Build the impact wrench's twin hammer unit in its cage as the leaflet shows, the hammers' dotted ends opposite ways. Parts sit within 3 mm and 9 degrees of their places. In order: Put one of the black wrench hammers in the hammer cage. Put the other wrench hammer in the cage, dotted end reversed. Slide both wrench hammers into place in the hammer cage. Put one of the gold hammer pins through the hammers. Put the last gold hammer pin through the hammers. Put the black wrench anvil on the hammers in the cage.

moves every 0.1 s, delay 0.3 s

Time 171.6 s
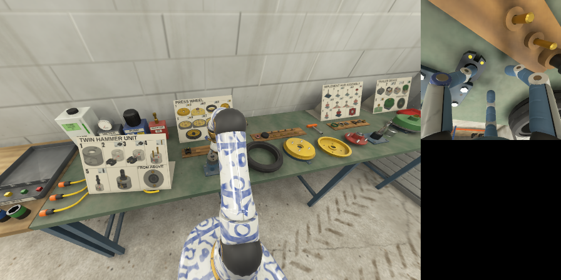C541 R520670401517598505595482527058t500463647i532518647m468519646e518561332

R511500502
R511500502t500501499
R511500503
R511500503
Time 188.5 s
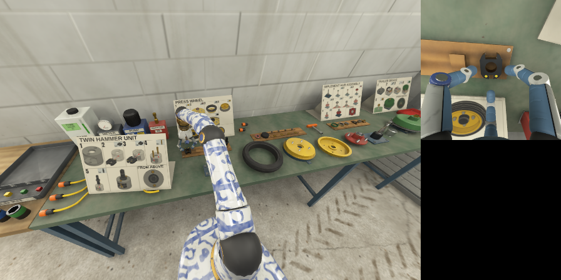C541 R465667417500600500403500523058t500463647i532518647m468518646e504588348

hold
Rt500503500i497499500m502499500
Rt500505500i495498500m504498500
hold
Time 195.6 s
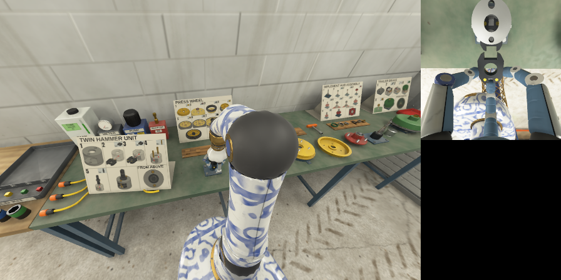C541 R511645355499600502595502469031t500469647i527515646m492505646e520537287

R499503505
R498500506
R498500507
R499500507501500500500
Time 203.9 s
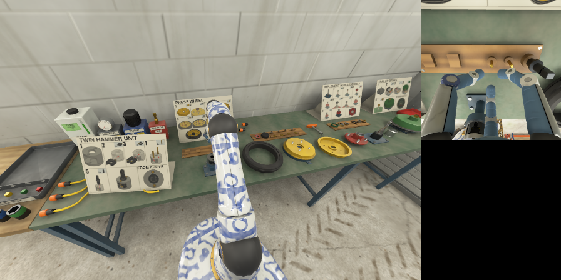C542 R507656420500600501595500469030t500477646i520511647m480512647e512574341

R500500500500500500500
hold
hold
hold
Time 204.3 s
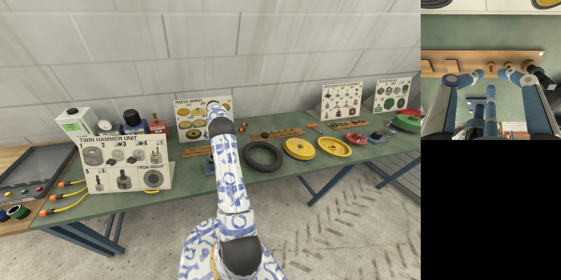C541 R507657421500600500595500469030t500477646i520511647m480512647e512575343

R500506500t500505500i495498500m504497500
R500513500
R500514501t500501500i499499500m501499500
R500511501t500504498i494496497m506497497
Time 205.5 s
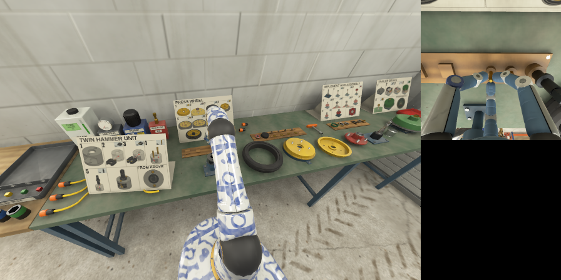C541 R507664422500600500595500469013t500484646i512507646m487507646e512577344

Rt500506500i495497500m505497500
Rt500506500i495497500m505497500
Rt500503498i496498498m503498498
Rt500506496i492495495m507496495
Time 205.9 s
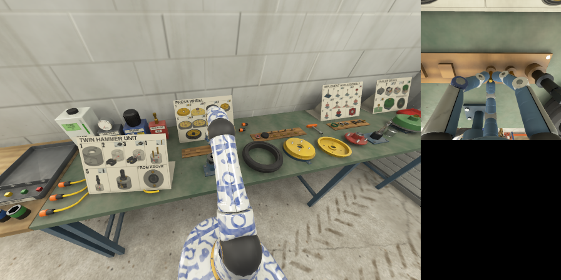C541 R507664422500600500595500469006t500489647i509505647m490506647e512577344

Rt500509494i488493491m512493492
hold
Ri489494493
hold
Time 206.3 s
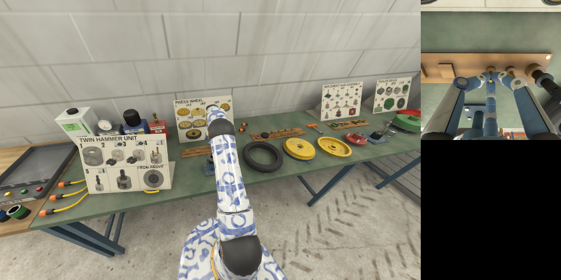C541 R507664422500600500595500469003t500491647i507504647m491505647e512577344

hold
R500491500
R500482500
R500473499
R501465497
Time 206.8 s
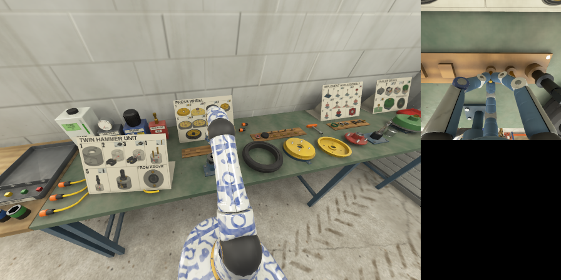C541 R507663421500600500595500469003t500491647i507504646m491505647e512577344

R502458490
R504454481
R506454474
R507459469
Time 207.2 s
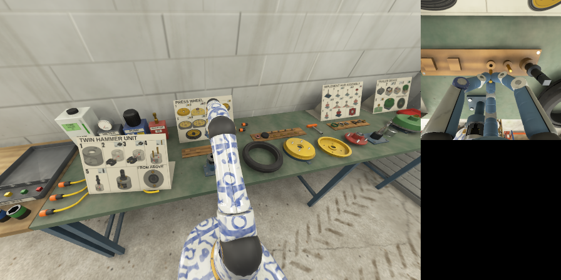C541 R508650420500600500595500469003t500491647i507504646m491505647e512570339

R509470460
R510482453
R510492452
R510500456
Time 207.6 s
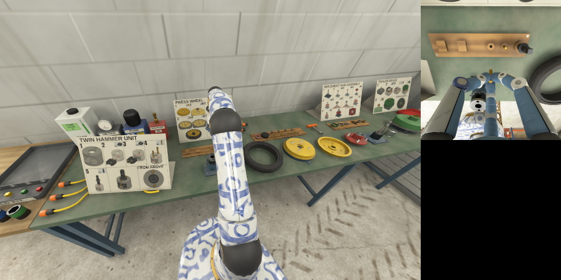C541 R510632408500600501595500469003t500491647i507504646m491505647e514555325

R507507467
R504511480
R502509490
R501504496
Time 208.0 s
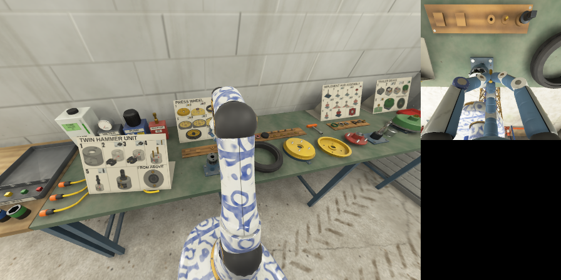C541 R514629389500600501595501469003t500491647i507504646m491505647e517544309

hold
hold
R500500500
Ri489495494m512493492
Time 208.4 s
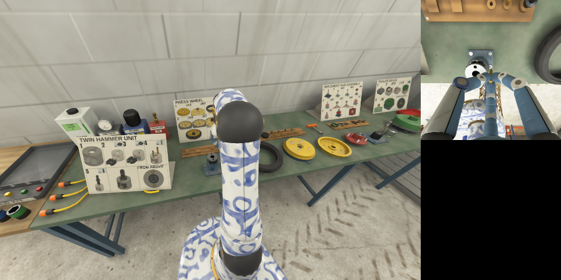C541 R515632385500600500595500469003t500491647i507504646m491505647e517544308

hold
hold
R491501498499500500500
R481502497
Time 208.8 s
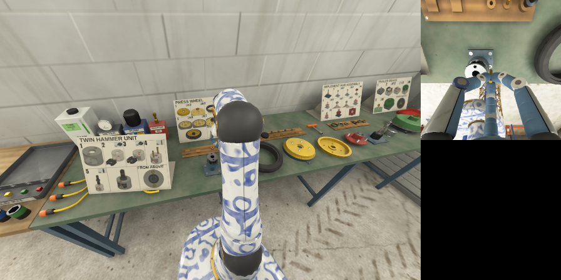C541 R515632385500600500595500469003t500491647i507504647m491505646e517544308

R477503497499500500500
R481504497499500500500
R488505499
R495506500
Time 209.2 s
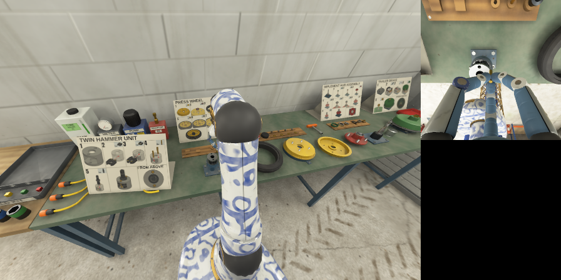C541 R510633384500600499595500469003t500491647i507505647m491505646e515544308

R499507500
R500508500
R500509500
R500510500
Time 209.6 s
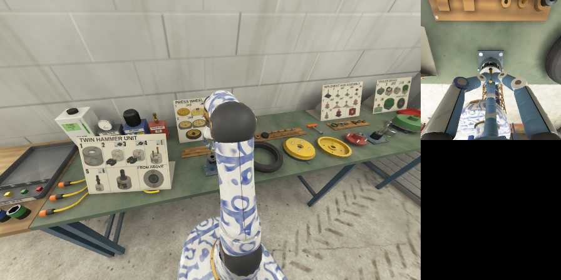C541 R505635383500600498595499469003t500491647i507505647m491505646e514545309

R500511500
R500511500
R500507500
hold
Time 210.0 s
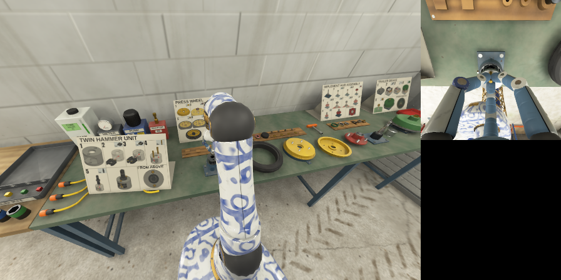C541 R505640383500600498595500469003t500491647i507505647m491505646e513545311

hold
hold
Rt500504498i494497497m506497497
Rt500501500i499500500m501500500
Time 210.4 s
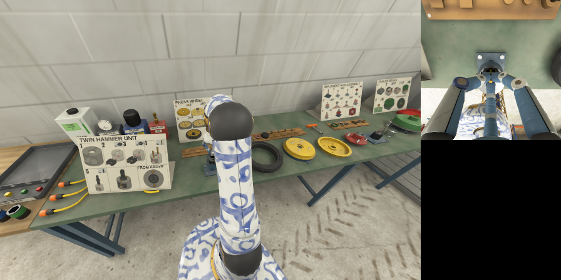C541 R505642383500600498595500469003t500491647i507505647m491505646e513546311

Rt500499500i501500500m499500500
Rt500498500i501501500m499501500
Rt500498499i502501499m498501499
Rt500497499i502501499m498501499
Rt500493500i507504500m494504500
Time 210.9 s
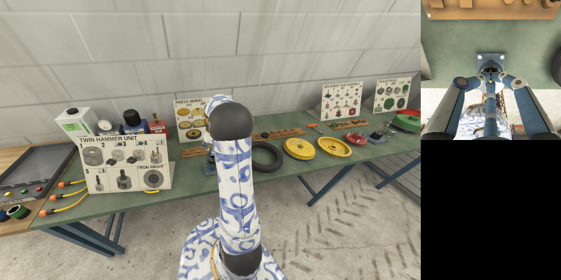C541 R505642383500600498595500469006t500489647i509505647m489506647e513546311

Ri507504500m495503500
hold
Rt500498500
hold
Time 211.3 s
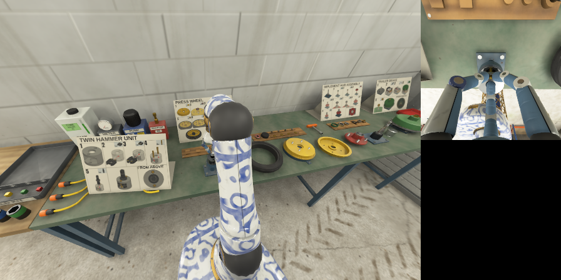C541 R505642383500600498595500469015t500484646i512507646m486508646e513546311

hold
hold
hold
R500492502501500500500t500496500i503502500m497502500
R501484504504500500500
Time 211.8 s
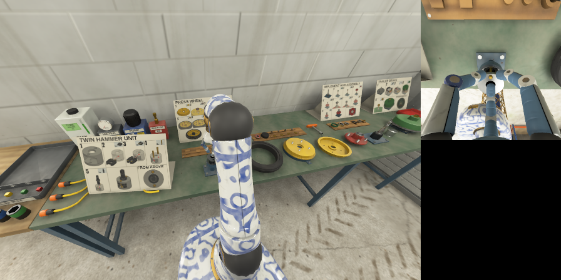C541 R505642383500600498595500469022t500481647i517510646m484510646e513546311

R503484508509500500500
R505489513514500500500
R506495518516500501500i501500500
R508499521517500501500
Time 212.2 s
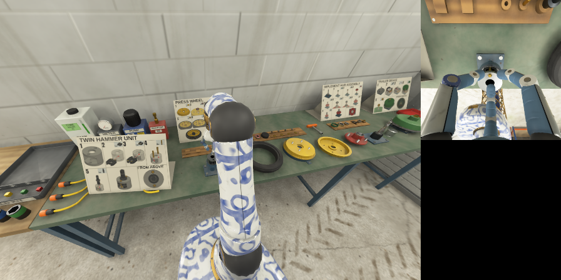C541 R506637386500600505595502469028t500478647i519511646m481511646e514544308

R510502525518500500500
R510506529517500500500
R511514534512500500500
R512522537e504516532
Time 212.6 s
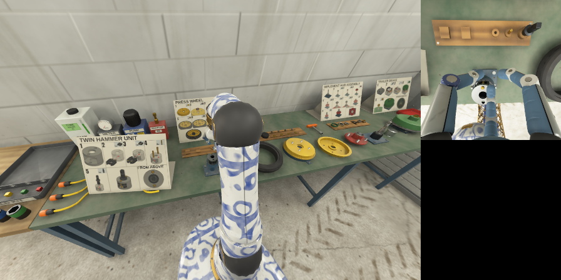C541 R509636396499595530595510471029t500477647i520511646m481511646e515542304

R511526536495500500500
R510525532488500500500
R508522527484500500500
R506518521483500500500
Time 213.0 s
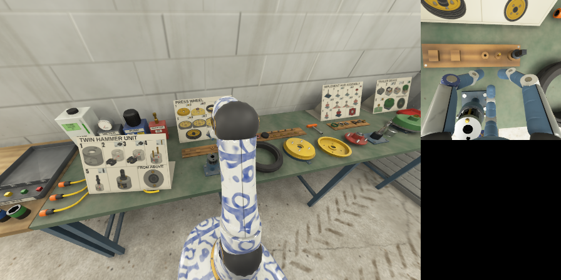C541 R514644411499593536595512472029t500477647i520511646m481512646e516548316

R506515517484500500500
R505514514486500500500
R504512511489500499500
R502509507494500499500
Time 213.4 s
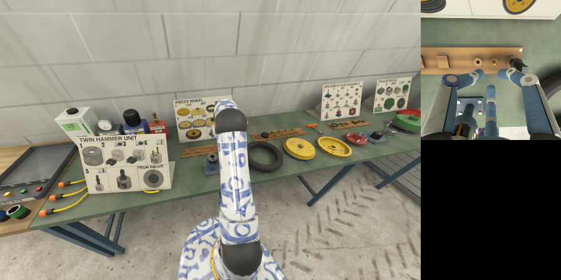C541 R517653420499599511595504470029t500477647i520511646m481512646e517565336

R501506504
R501503502
R500501501500500500500
hold
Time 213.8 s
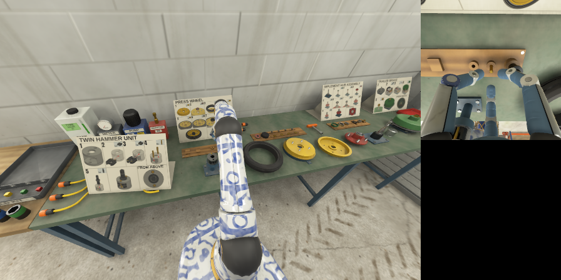C541 R518657423500600500595500470029t500477647i520511646m481512646e518576344

hold
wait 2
R500506500t500505500i496498500m503498500
R500512500
R500514501i496498500m503498500
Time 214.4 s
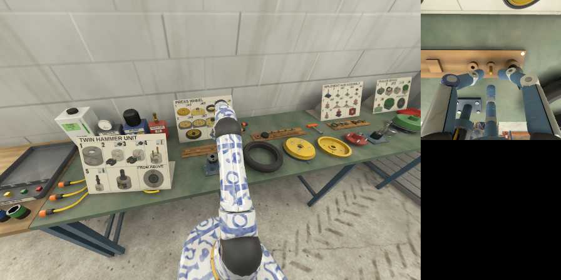C541 R518657424500600500595500470029t500477647i520511646m481512646e518577344

R499511501t500502499i497499499m502499499
R499506501t500505498i493496497m506496497
R500502500t500501500i499499500m500499500
Rt500503499i496498499m503498499
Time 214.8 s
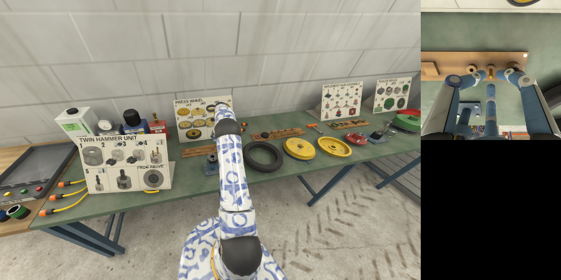C541 R518662424500600500595500470021t500482647i516509647m483510646e517579345

Rt500499501i501501502m498501502
Rt500503501i498499501m502499501
Ri498498501
Rt500504500i496497500m503498500
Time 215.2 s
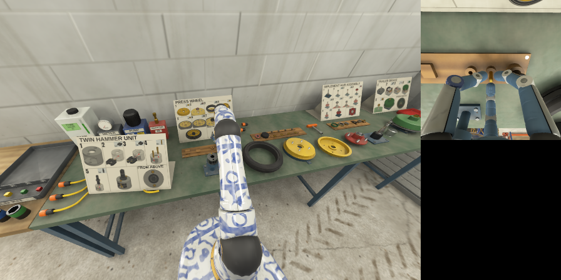C541 R518663424500600500595500470015t500485646i513508646m485508646e517579345

Rt500505500i496497500m504498500
Rt500505500i496498500m504498500
Rt500505500i496498500m504498500
Rt500501499i498499499m501500499
Rt500503497i494497496m505497496
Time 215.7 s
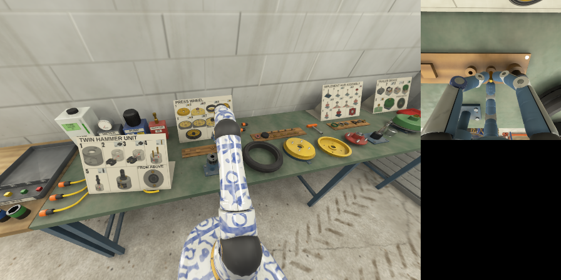C541 R518663424500600500595500470007t500489647i509505647m488506646e517579345

Rt500507496i490494493m509494494
hold
Rt500505498i493496497m507496497
Ri494497497
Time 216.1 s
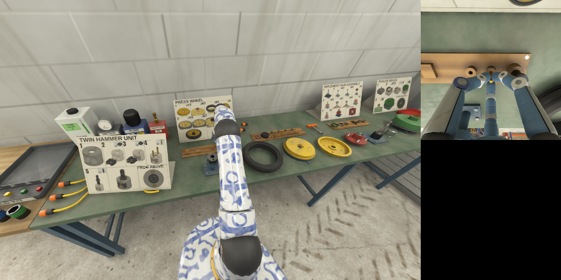C541 R518663424500600500595500470004t500491646i508505646m489506646e517579345

hold
hold
R500492500
R500483500
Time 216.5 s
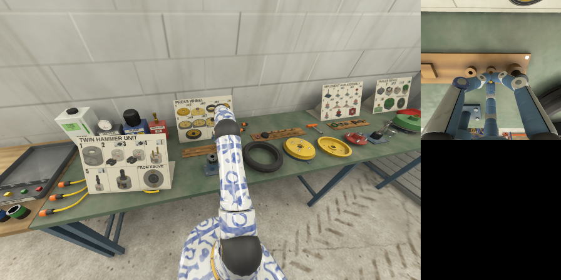C541 R518663424500600500595500470003t500491646i508504646m489506646e517579345

R500474499
R500467497
R500461488
R500457480
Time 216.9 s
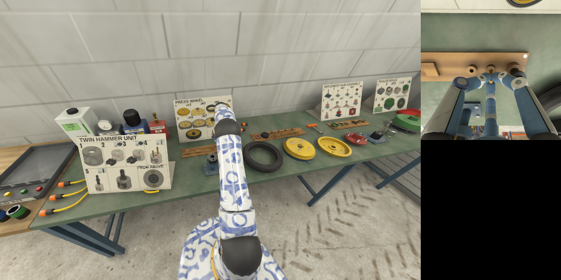C541 R518659424500600500595500470003t500491646i508504646m490506646e517577344

R499456473t500505497i493496495m508496495
R499460469t500506497i491495495m509495495
R499467461t500507496i490495494m510495494
R499476455
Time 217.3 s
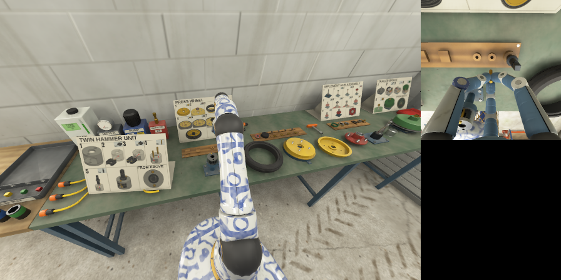C541 R518641418500600501595500469003t500491646i508504646m490506646e517564335

R498487451
R498496450m510494494
R499500451
R499502456
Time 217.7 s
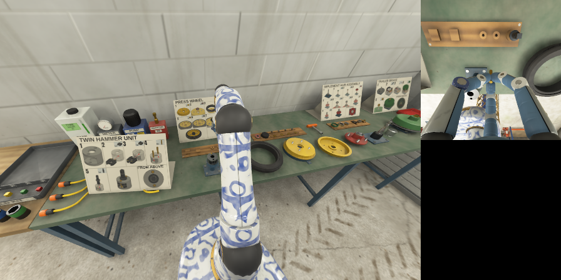C541 R517628397500600501595500469003t500492646i507504646m490506646e517549317

R500507468
R501510480
R501508491
R501504497
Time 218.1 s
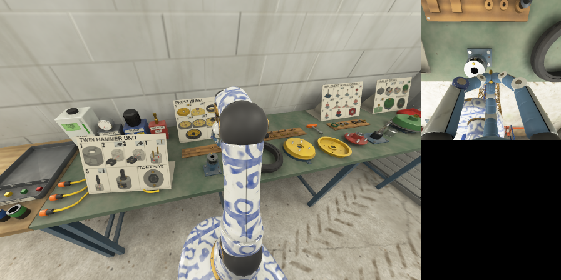C541 R517629380500600501595500469003t500492646i507504646m490505646e518541302

hold
hold
hold
hold
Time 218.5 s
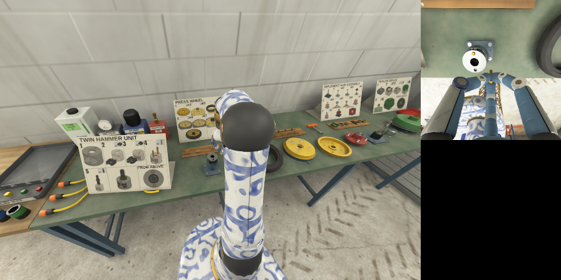C541 R517632376500600500595500469003t500492646i507504646m490505646e519540300

hold
R490501496
R481503492500500499500
R478503491
R480504493
R488505496
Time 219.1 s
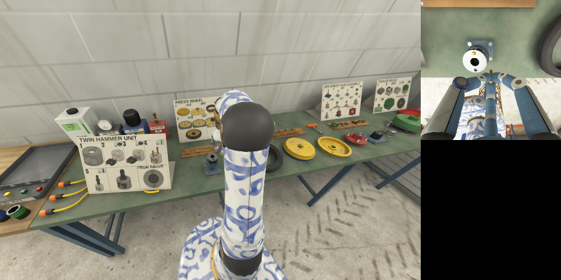C541 R514632375500600500595500469003t500492646i507504646m490505646e518540299

R496506498
R499507500500500500500
R500508500
R500510500
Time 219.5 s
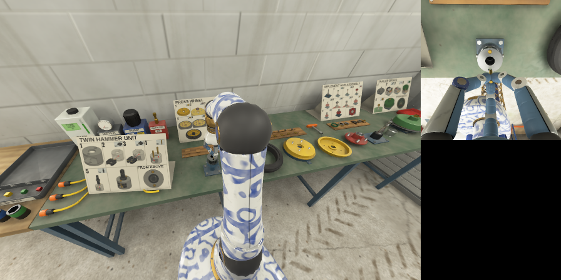C541 R507634373501600500595499469003t500492646i507504646m490505646e517540299

R500511500
R500512500
R500511499
R500506500
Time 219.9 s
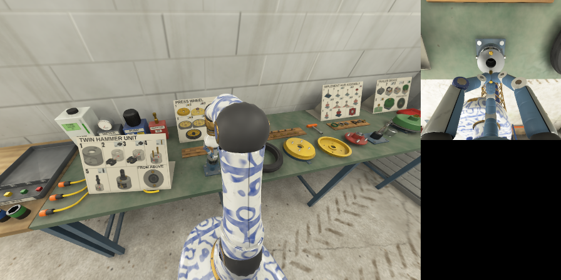C541 R507639373501600500595499469003t500492646i507504646m490505646e516541300

R500502500
hold
hold
Rt500505498i492497496m508496496
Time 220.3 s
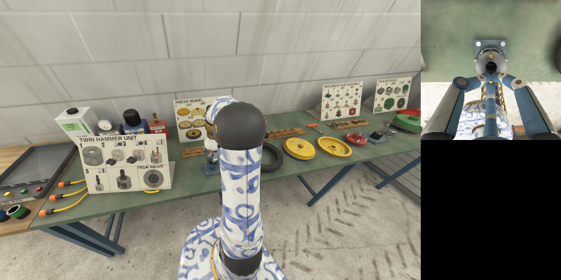C541 R507642373501600500595499469003t500492646i507504646m490505646e516541301

Rt500502499i497499499m503499499
Rt500499500i501500500m499500500
Rt500499500i501501500m499501500
Rt500498500i502501500m498501500
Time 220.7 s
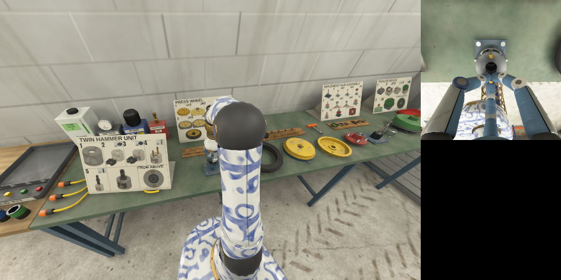C541 R507642373501600500595499469004t500491646i508504646m490506646e516541301

Rt500498500
Rt500493500i506504500m495503500
Rt500493500i506504500
Rt500494500i506504500m497502500
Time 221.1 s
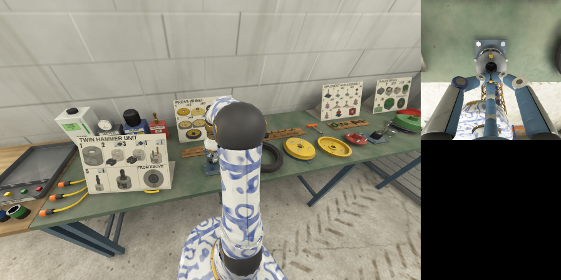C541 R507642373501600500595499469008t500489646i510505646m488507646e516541301

hold
hold
hold
R501491502502500500500t500497500i503502500m497502500
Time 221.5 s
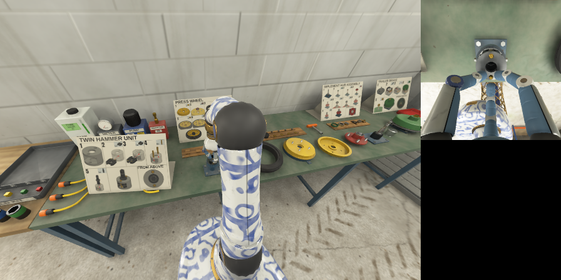C541 R507642373501600500595499469020t500482646i515509646m484509646e516541301

R503482505504500500500t500491500i507504500m493504500
R506483511509500500500t500492500
R509490518514500499500
R511495524517500499500
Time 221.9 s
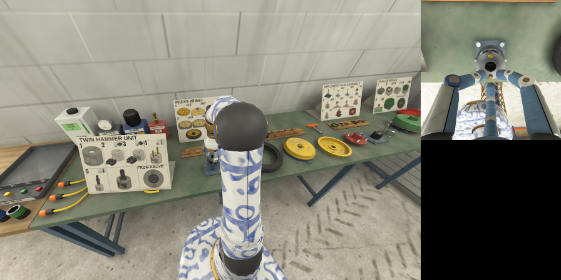C541 R508637375501600505595501469030t500476646i520512646m480511646e516540299

R512499528518500500500
R515501534518500500500
R518502538516500500500
R520505543510500500500
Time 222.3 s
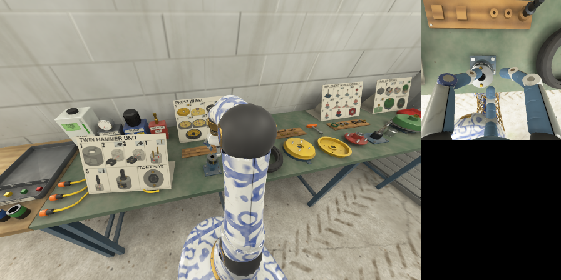C541 R513636386502596529595507470037t500473646i523513646m477513646e518539296

R520509545503500500500e505514538
R519513545494500500500e507522548
R519515543488500500500
R516515537485500501500
